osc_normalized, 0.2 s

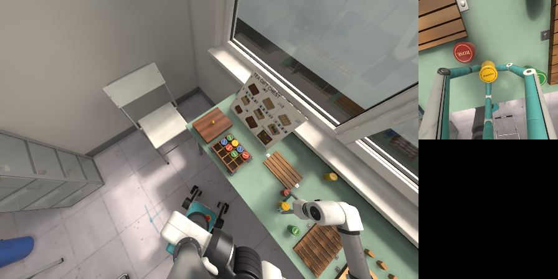R 402 -376 47, 0 0 -100, -93 -36 0, 38, tips 0 -25 199, 22 13 199, -21 13 199. Base. Camera 256 18 908, 31 18 -93, 49 -87 -1

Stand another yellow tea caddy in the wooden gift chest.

[-0.003, 0.005, 0.146, 0.000, 0.000, 0.000, 0.74, 0.000, 0.000, 0.000, 0.006, -0.002, 0.004, -0.008, -0.001, 0.003, 0.000, 0.000, 0.000]
